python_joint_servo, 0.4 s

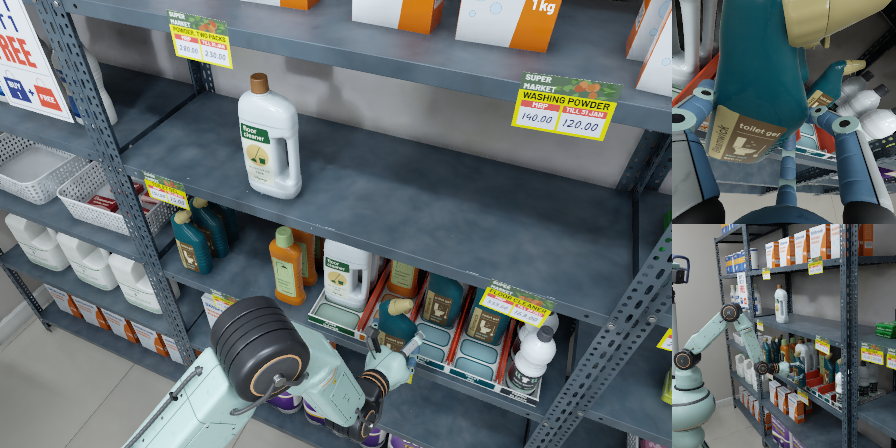R joints 34 39 120 -28 -62 100, 576 -276 147, 96 -16 -25, -16 -99 2, 73, tips 0 -81 144, 19 18 148, -19 19 148. Torso joints 313. Base. Camera -39 -377 1071, 66 30 -69, 41 -91 0
arm.servo_j([0.594, 0.680, 2.098, -0.491, -1.075, 1.737])
arm.gripper.move(0.073)
arm.move_thumb(0.000, -0.081, 0.144)
arm.move_index(0.019, 0.018, 0.148)
arm.move_middle(-0.019, 0.019, 0.148)
torso.move(0.313)
base.move(0.000, 0.000, 0.000)

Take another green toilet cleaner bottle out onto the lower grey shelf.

arm.servo_j([0.405, 0.630, 2.231, -0.274, -1.130, 1.648])
arm.gripper.move(0.058)
arm.move_thumb(0.000, -0.050, 0.149)
arm.move_index(0.015, -0.003, 0.142)
arm.move_middle(-0.010, -0.005, 0.140)
